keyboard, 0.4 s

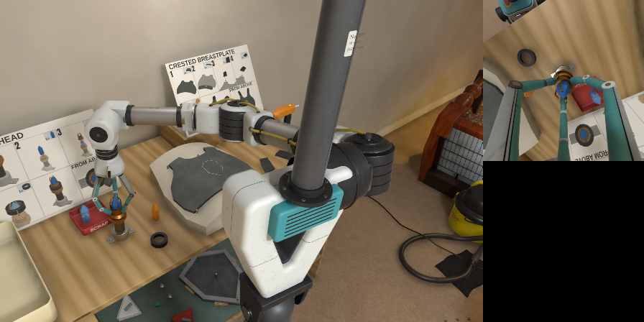R -328 874 895, 0 100 0, -96 0 29, 30, tips 0 -21 199, 19 11 199, -18 11 199. Camera 1800, 4 60 80, 100 -7 0

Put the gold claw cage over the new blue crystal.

> d1 r8 z4 thumb 0 -7 2 index 11 5 3 middle -11 5 3
